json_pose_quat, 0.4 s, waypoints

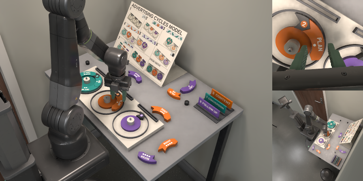R 355 56 72, 0 0 -100, 54 -84 0, 42. Base. Camera -210 -767 1040, 46 57 -68, 77 -63 0
{"arm": {"position": [0.355, 0.056, 0.072], "rotation": [0.001, -0.959, -0.284, 0.001], "gripper": 0.042}, "base": [0.000, 0.000, 0.000]}

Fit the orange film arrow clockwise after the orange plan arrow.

{"arm": {"position": [0.404, 0.037, 0.074], "rotation": [0.002, -0.996, -0.088, 0.001], "gripper": 0.046}}
